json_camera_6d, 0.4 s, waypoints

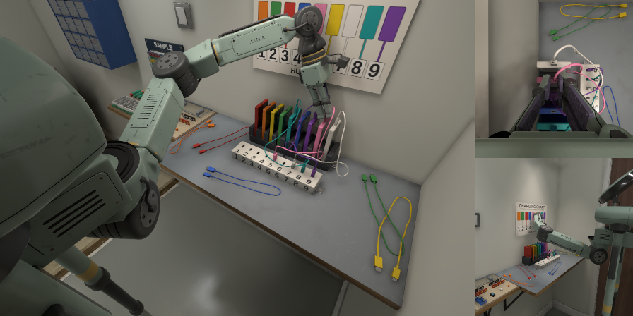R 268 -143 660, 38 83 41, -59 56 -58, 11. Base. Camera 534, -4 -75 -66
{"arm": {"position": [0.268, -0.143, 0.660], "rotation": [0.708, 0.020, -0.706, -0.594, 0.558, -0.580], "gripper": 0.011}, "base": [0.000, 0.000, 0.000]}

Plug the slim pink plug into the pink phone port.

{"arm": {"position": [0.269, -0.139, 0.663], "rotation": [0.709, 0.020, -0.705, -0.594, 0.556, -0.581], "gripper": 0.007}, "base": [0.000, 0.000, 0.000]}
